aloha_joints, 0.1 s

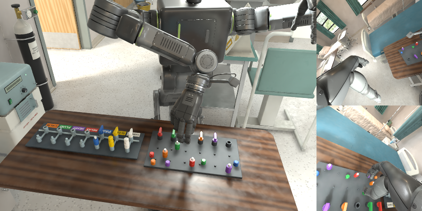R joints 115 20 -117 106 -108 84 -59, 489 -92 965, 0 -1 -100, 83 -56 0, 31, tips 14 24 125, 24 70 125, 6 70 125, -10 40 66, -22 39 59. L joints 120 65 -65 121 95 -107 56, 354 270 1225, 0 0 -100, -100 0 0, 96, tips 15 12 123, 21 -106 124, 4 -106 125, -13 -107 122, -28 -104 102. Torso joints 285. Base. Camera 1052 -239 1476, -82 8 -57, 9 100 0
[2.096, 1.129, -1.127, 2.108, 1.661, -1.860, 0.977, 1.00, 0.015, 0.012, 0.123, 0.021, -0.106, 0.124, 0.004, -0.106, 0.125, -0.013, -0.107, 0.122, -0.028, -0.104, 0.102, 2.005, 0.344, -2.043, 1.856, -1.883, 1.470, -1.024, 0.33, 0.014, 0.024, 0.125, 0.024, 0.070, 0.125, 0.006, 0.070, 0.125, -0.010, 0.040, 0.066, -0.022, 0.039, 0.059, 0.285, 0.000, 0.000, 0.000]

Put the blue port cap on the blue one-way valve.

[2.095, 1.130, -1.127, 2.108, 1.661, -1.859, 0.976, 1.00, 0.015, 0.012, 0.123, 0.021, -0.106, 0.124, 0.004, -0.106, 0.125, -0.013, -0.107, 0.122, -0.028, -0.104, 0.102, 1.964, 0.247, -2.004, 1.731, -1.935, 1.328, -1.261, 0.32, 0.015, 0.024, 0.124, 0.024, 0.070, 0.125, 0.006, 0.069, 0.125, -0.010, 0.040, 0.066, -0.021, 0.039, 0.059, 0.285, 0.000, 0.000, 0.000]
